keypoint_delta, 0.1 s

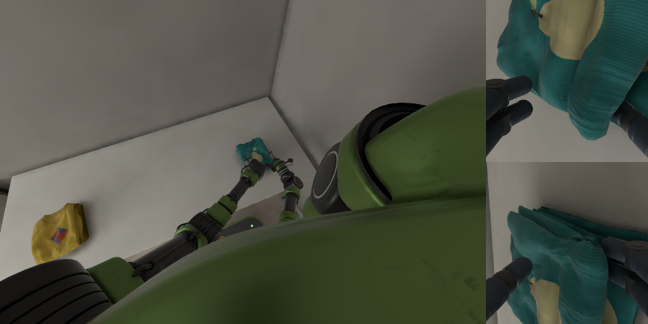R 168 883 443, -25 64 73, 43 75 -51, 58, tips 0 -38 145, 12 36 147, -12 38 146. L 39 884 399, -24 69 68, 42 70 -58, 60, tips 0 41 145, 12 -37 146, -12 -36 146. Base. Camera 963, 0 90 43, 100 0 0

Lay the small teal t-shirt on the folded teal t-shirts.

R498498501498495504504505497t500500500i500500500m500513500 L498498502503504496498495504t500506500i500500500m500499500 B500500500
